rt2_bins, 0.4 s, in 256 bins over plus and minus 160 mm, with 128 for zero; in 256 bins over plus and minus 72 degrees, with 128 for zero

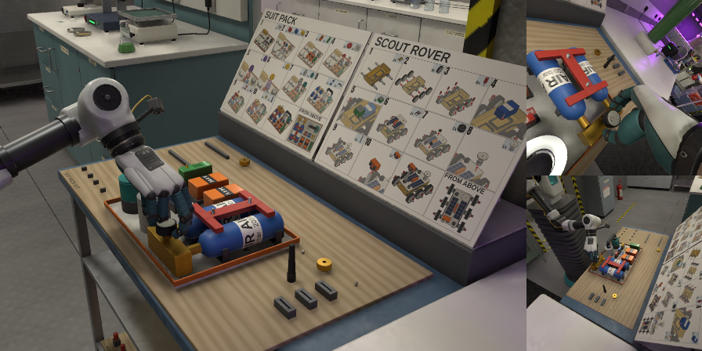R 501 -376 68, -1 1 -100, 24 -97 -1, 43, tips 15 18 124, 24 75 126, 7 76 125, -10 41 61, -22 40 56. Base. Camera 53 -1090 535, 62 66 -42, 73 -69 0

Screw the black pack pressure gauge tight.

0 127 128 128 128 128 211 142 128 128 128 128 128 128 128 128 128 128 128 130 128 128 129 128 128 128
